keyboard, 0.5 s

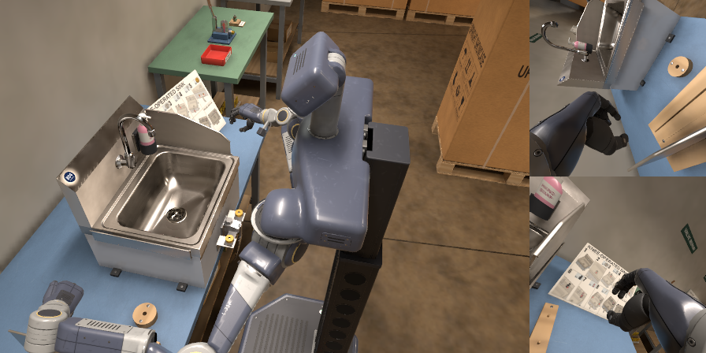R -91 928 1264, -48 82 31, -69 -57 44, 30, tips 15 24 124, 24 69 125, 7 69 125, -10 40 66, -21 39 59. L -487 923 481, -56 82 13, -21 2 -98, 17, tips 15 -25 124, 15 -69 126, 7 -44 74, -10 -40 66, -21 -39 60. Base. Camera 1927, 1 69 72, 100 -2 0

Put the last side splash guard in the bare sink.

L> a4 f25 s56 k1 e1
